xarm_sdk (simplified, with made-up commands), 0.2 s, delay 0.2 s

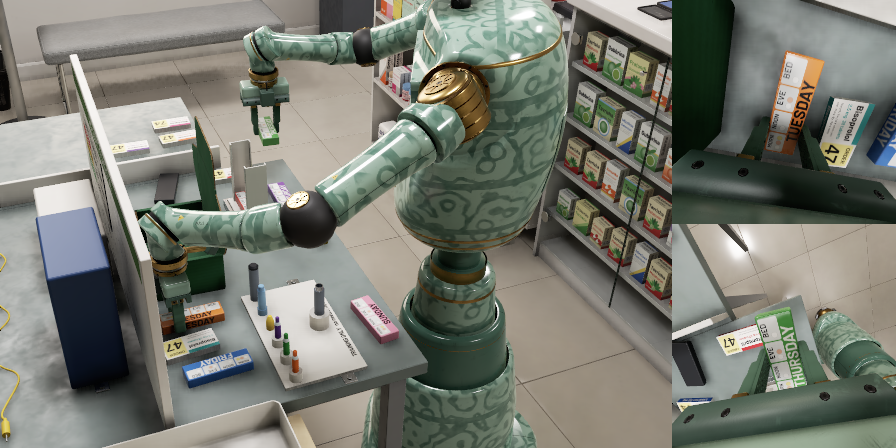R 482 -240 122, 0 0 -100, -93 -38 0, 39. L 534 365 17, -1 0 -100, -49 87 0, 39. Base. Camera 81 1521 1023, 11 -83 -55, -99 -13 1
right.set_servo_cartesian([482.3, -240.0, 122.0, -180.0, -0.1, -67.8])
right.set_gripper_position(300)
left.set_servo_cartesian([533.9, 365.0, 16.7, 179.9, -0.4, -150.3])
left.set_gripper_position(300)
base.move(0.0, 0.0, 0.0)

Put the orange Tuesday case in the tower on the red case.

right.set_servo_cartesian([482.3, -239.9, 122.1, -180.0, -0.1, -67.8])
right.set_gripper_position(224)
left.set_servo_cartesian([534.8, 361.4, 16.5, 179.9, -0.4, -156.6])
left.set_gripper_position(223)
